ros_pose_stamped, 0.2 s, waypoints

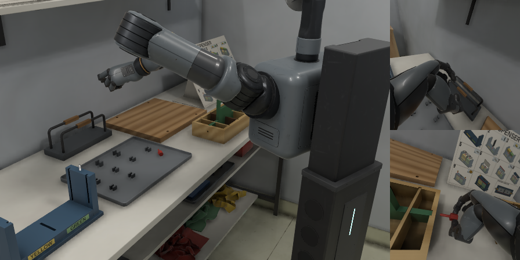R 602 -304 47, -6 25 -97, 100 1 -5, 3, tips 18 32 107, 25 57 109, 6 45 64, -14 43 57. L 606 323 273, 76 -6 -64, -7 -100 1, 18, tips 17 -22 108, 26 -70 109, 6 -44 75, -13 -40 67. Base. Camera -656 914 708, 73 -55 -41, -60 -80 1
right_pose: {position: {x: 0.6021, y: -0.3042, z: 0.0468}, orientation: {x: -0.699, y: -0.704, z: -0.070, w: 0.110}}
right_gripper: {position: 0.0028}
right_thumb: {thumb_x: 0.0177, thumb_y: 0.0316, thumb_z: 0.1074}
right_index: {index_x: 0.0248, index_y: 0.0569, index_z: 0.1090}
right_middle: {middle_x: 0.0056, middle_y: 0.0447, middle_z: 0.0636}
right_ring: {ring_x: -0.0136, ring_y: 0.0429, ring_z: 0.0568}
left_pose: {position: {x: 0.6056, y: 0.3226, z: 0.2731}, orientation: {x: 0.906, y: -0.030, z: 0.421, w: 0.020}}
left_gripper: {position: 0.0181}
left_thumb: {thumb_x: 0.0171, thumb_y: -0.0222, thumb_z: 0.1079}
left_index: {index_x: 0.0261, index_y: -0.0701, index_z: 0.1085}
left_middle: {middle_x: 0.0056, middle_y: -0.0436, middle_z: 0.0752}
left_ring: {ring_x: -0.0131, ring_y: -0.0402, ring_z: 0.0667}
base: {forward: 0.0000, left: 0.0000, turn_left: 0.000}

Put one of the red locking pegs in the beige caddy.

right_pose: {position: {x: 0.6023, y: -0.3022, z: 0.0325}, orientation: {x: -0.696, y: -0.706, z: -0.070, w: 0.110}}
right_gripper: {position: 0.0000}
right_thumb: {thumb_x: 0.0213, thumb_y: 0.0437, thumb_z: 0.1015}
right_index: {index_x: 0.0238, index_y: 0.0474, index_z: 0.1043}
right_middle: {middle_x: 0.0056, middle_y: 0.0450, middle_z: 0.0640}
right_ring: {ring_x: -0.0134, ring_y: 0.0430, ring_z: 0.0568}
left_pose: {position: {x: 0.6056, y: 0.3228, z: 0.2731}, orientation: {x: 0.906, y: -0.030, z: 0.421, w: 0.020}}
left_gripper: {position: 0.0182}
left_thumb: {thumb_x: 0.0170, thumb_y: -0.0223, thumb_z: 0.1071}
left_index: {index_x: 0.0258, index_y: -0.0702, index_z: 0.1086}
left_middle: {middle_x: 0.0056, middle_y: -0.0436, middle_z: 0.0753}
left_ring: {ring_x: -0.0131, ring_y: -0.0402, ring_z: 0.0671}
base: {forward: -0.0002, left: 0.0000, turn_left: 0.000}
